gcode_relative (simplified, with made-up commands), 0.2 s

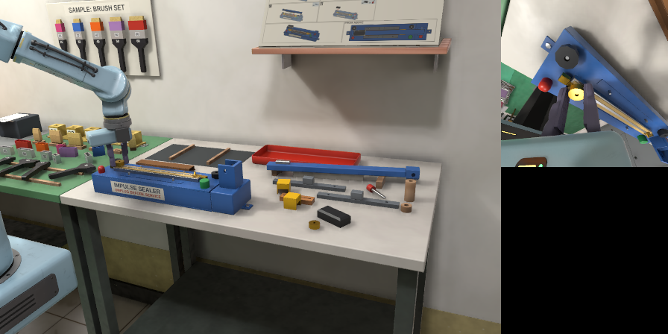R 561 95 79, 1 1 -100, 81 -58 0, 22. Base. Camera -286 -693 454, 84 41 -35, 42 -90 -5

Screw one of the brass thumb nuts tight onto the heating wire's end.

G91 G1 X0.0 Y0.0 Z0.0 A0.0 B0.1 C-0.2 S13.2
